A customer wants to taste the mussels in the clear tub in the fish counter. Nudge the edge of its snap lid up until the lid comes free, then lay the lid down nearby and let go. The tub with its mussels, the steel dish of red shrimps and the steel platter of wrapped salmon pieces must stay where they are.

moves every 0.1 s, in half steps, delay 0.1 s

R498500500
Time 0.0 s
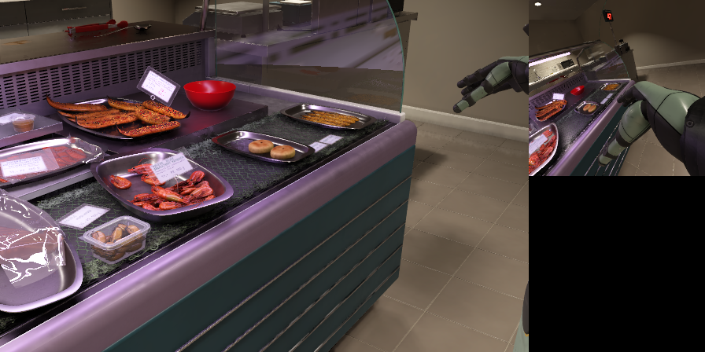C522 R587559493428561534536491593096t515488623i521606624m504606625r487607622e608545428

R484504500500496500500t500503501i500497501m500496500r500496500
R458510498501490498500t500506502m500498500
R423520498503484497500t500521504i500489503m500494501
R394528495505476497500t500501500i500499500m500498500r500499500
R375534495507472496500t500496499i500501500
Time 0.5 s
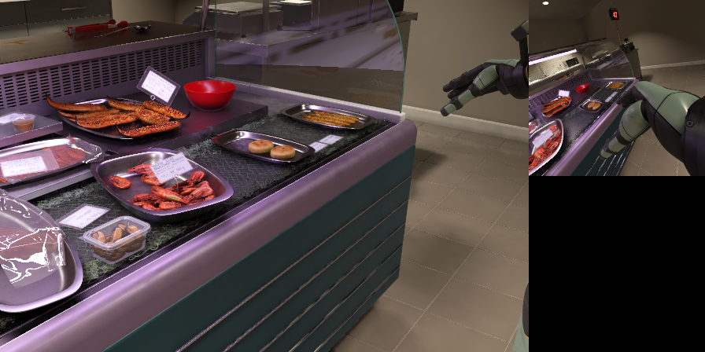C522 R577562492427561529529489595083t515501626i521598627m504601626r488603622e603547429

R369536493507470496500
R365538494507468494500
R363538494507468494500
R363538494507468494500
R363538494507468496500
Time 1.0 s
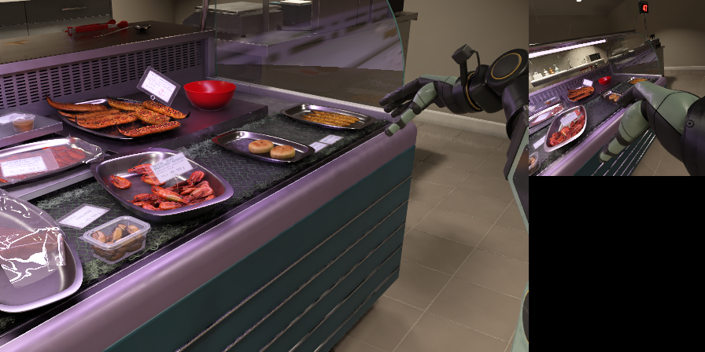C522 R550570491424563516507484598095t515492624i521602625m504602625r488602622e588554432

R363538494507468496500
R363540494507470496500
R363540494507470496500
R362540492505468497500
R363540494505468497500
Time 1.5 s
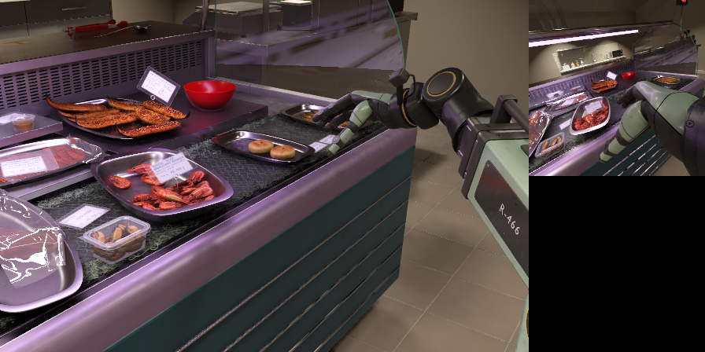C522 R522579489424565503485479597095t515492624i521602625m504602625r488602622e571560438

R363540494507468496500
R363542494507468496500
R363542494507468496500
R363542494507470494500
R363542496507470494500
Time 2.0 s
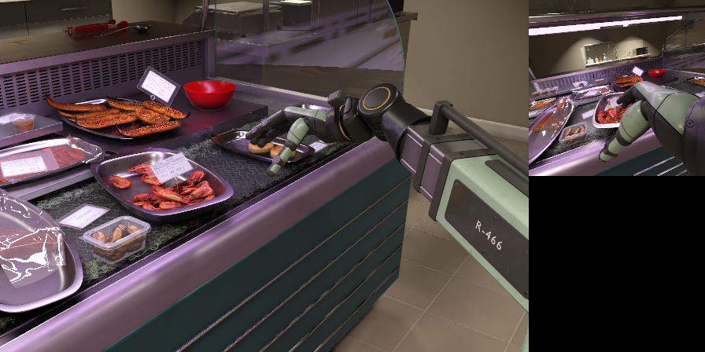C522 R492588487428568488462475589095t515492624i521602625m504602625r488602622e552566446

R363544496507468494500
R365544496507468496500
R365546496505468497500
R365548496507470496500
R365550496507470496500
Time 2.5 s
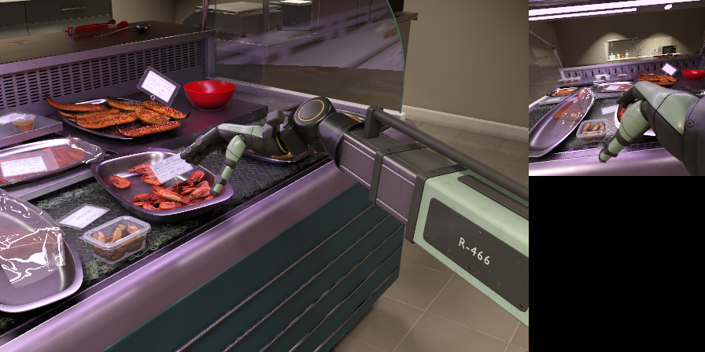C522 R464598485434572476442473577095t515492624i521602625m504602625r488602622e530572456

R365552496507468496500
R369554495505468497500
R371560496505468495500
R388560498505472497500
R414558500505478497500
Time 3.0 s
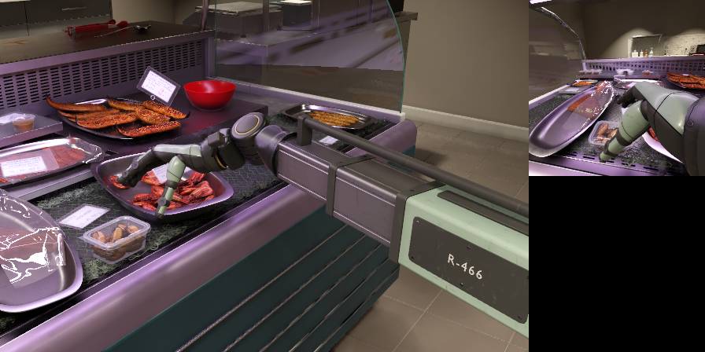C522 R439610484443575466426472561095t515492624i521602625m504602625r488602622e506581466

R447544501504484499500
R473526500
hold
hold
hold
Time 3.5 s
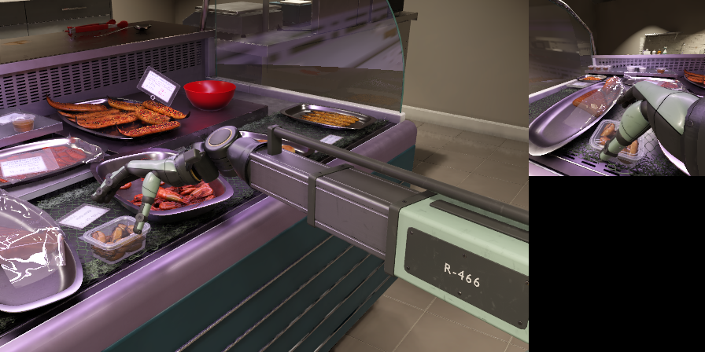C522 R434614484445575464423471557095t515492624i521602625m504602625r488602622e500585470

hold
hold
hold
R500496502
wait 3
R498502500501500498500
R496512501505502495500
R492524500510502491500
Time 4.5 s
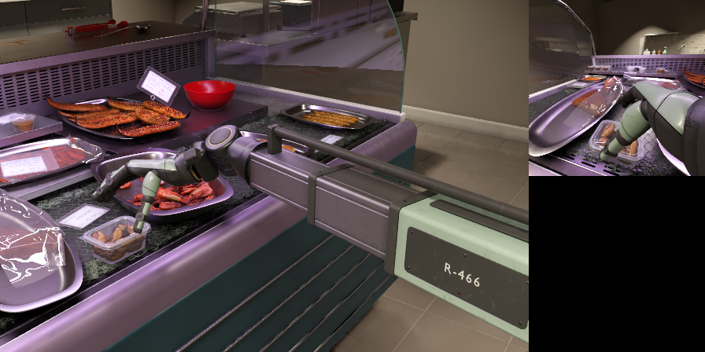C522 R434614484445576464423471557095t515492624i521602625m504602625r488602622e499585470

R490538500514504490500
R488544501518504487500
R488548503519504487500
R488548503519504487500
R492542502516502488500
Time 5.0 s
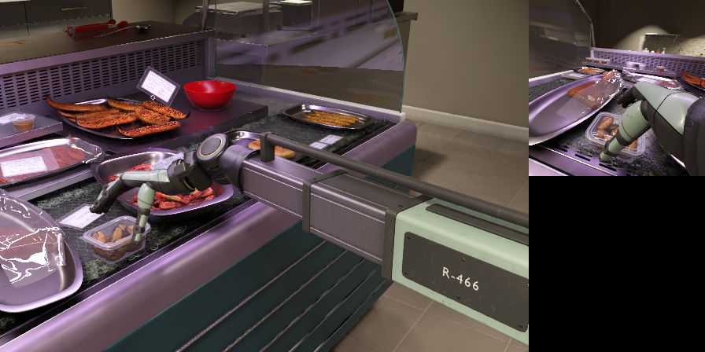C522 R432624485451584475422471556095t515492624i521602625m504602625r488602622e496589466

R495532503512502491500
R497518503
hold
hold
Rm500498500r500499500
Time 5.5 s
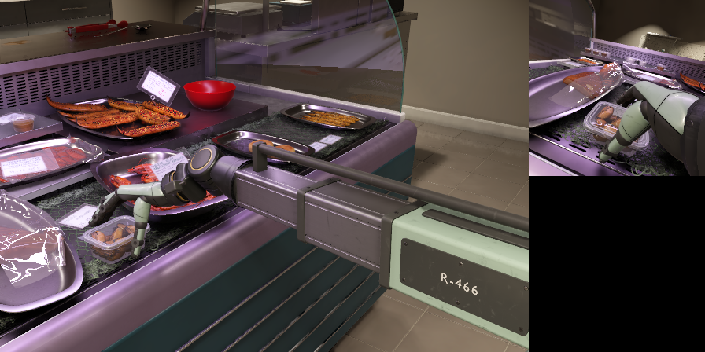C522 R431628486454587480422471555095t515492624i521602625m504602625r488602622e494591465

Ri500496500m500495500r500495500
hold
Ri500496500m500495500r500495500
Ri500496500m500495500r500495500
Ri500496500m500495500r500495500
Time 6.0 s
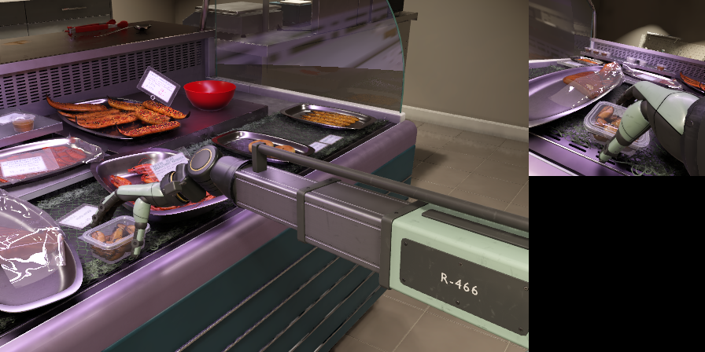C522 R431628486455587480421471555090t515492624i521597626m504596625r488597622e494591465

Ri500496500m500495500r500495500
Ri500502500m500495500r500495500
Rt500501500i500501500m499500500
Rt500511503i500495501m500499500
Rt500521504i500488501m500496500
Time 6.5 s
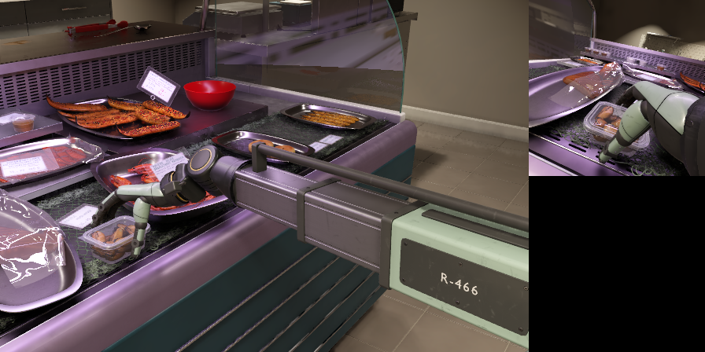C522 R431628486455587480421471555087t515492624i521596626m504592625r488589622e494591465

Rt500527503i500485501m501492500r500499500
Rt500524502m500491499r500495500
Rt500521502i499483501m500490499
Rr500494500
Rm501490499r500494500
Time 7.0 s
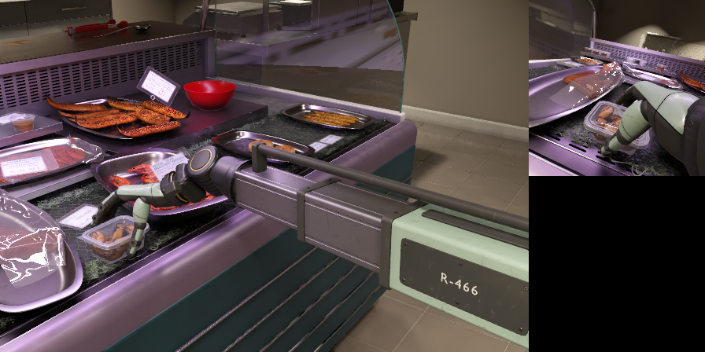C522 R431628486454587480422471555078t516501626i521595626m503592625r487590622e494591465

hold
hold
Rt499526501i500479500m501488499r501493500
Rt499528501i500478500
Rt499529501i500478500r501493500
Rr501493500
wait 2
Rt499514502i500489501m500494500r500496500
Rt500501500i499500500m500499500r499500500
Rt500501500i500501500m500501500r500501500
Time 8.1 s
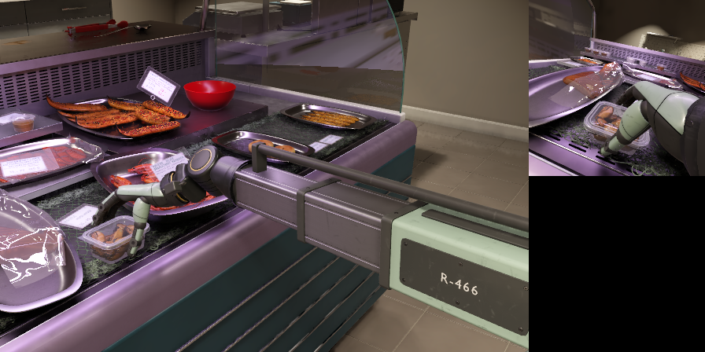C522 R431628486454587480422471555081t516497626i521595626m504592626r487590622e494591465

Rt500501500
Ri501500500m500501500r501501500
Rt500500501i500501500m500501500r500501500
Rt500498500i500503500m500504500r500504500
Ri500503501r500504500
Rm500503500
Rm501500500
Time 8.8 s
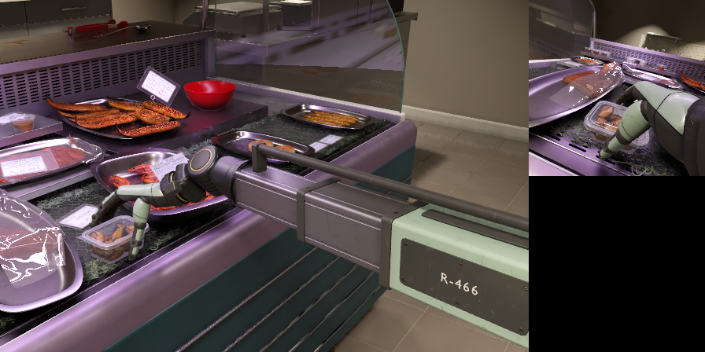C522 R431628486455587480421471555089t516495625i521600626m504597626r488595622e494591465

R500500500i500499500m500499500r500499500
R500502500500500498500
R500504500497500497500i500504499m500498500r500497500
Rt499497499m500496499r500495500
Rr500495500
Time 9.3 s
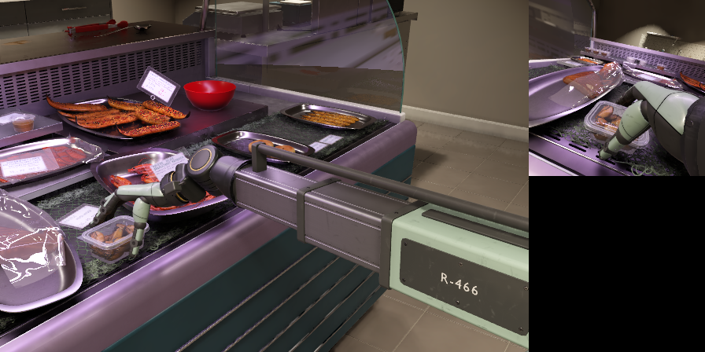C522 R431628486455587480421472555088t516495625i522600626m504595626r488593622e494591465

Rm500495500r500495500
Rm500495501r500495500
Rm500495500r500495500
Rm500495500r500495500
Rt500503501m500500499r500505500
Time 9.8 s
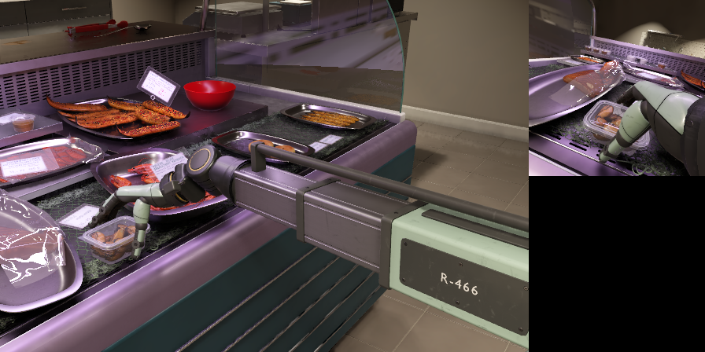C522 R431629486456587479421473555090t515491624i522603625m504588625r488585622e493591465

Rt500513503i499495502m500499500r500507500
Rt501524504i499489503m500496500r500505500
Rt501528502i499486503m500490499
Rt500522501i500487502m501487498r500495500
Ri500486503m501486499
